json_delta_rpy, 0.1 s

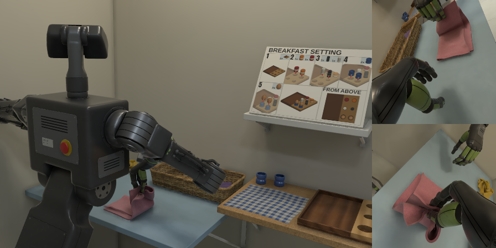R 352 41 102, 0 -9 -100, -3 100 -9, 1, tips 16 39 124, 21 54 126, 4 54 125, -13 48 122, -28 50 109. L 356 316 87, 4 -8 -100, -44 89 -9, 46, tips 15 -16 124, 21 -77 125, 4 -77 125, -12 -78 121, -28 -79 110. Base. Camera -708 -872 707, 81 53 -23, 55 -83 2

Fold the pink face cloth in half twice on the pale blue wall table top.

{"right": {"position": {"x": -0.5, "y": 20.2, "z": -4.8}, "rotation": {"roll": -2.4, "pitch": 0.0, "yaw": -0.1}, "grip": 0.00}}
